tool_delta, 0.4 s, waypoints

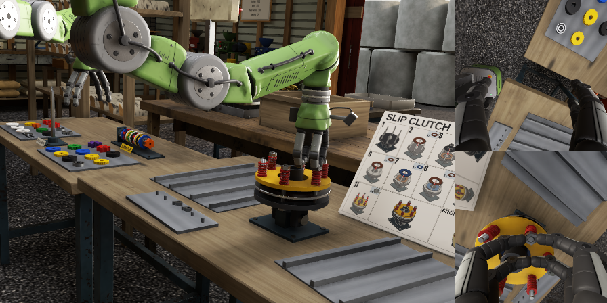R 196 273 1075, 0 100 0, -37 0 -93, 12, tips 18 -14 129, 18 14 130, -18 6 127, -18 -6 127. L -427 214 1585, 0 100 0, 46 -1 89, 126, tips 19 74 147, 18 -74 147, -18 -74 146, -18 74 147. Base. Camera 1250, 1 22 98, 100 -6 0

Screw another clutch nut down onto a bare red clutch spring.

R506486501500499603488t500501500i500496499m500505503r500497502 L500500500t500499501i500501500m500500500r500501499 B500500500
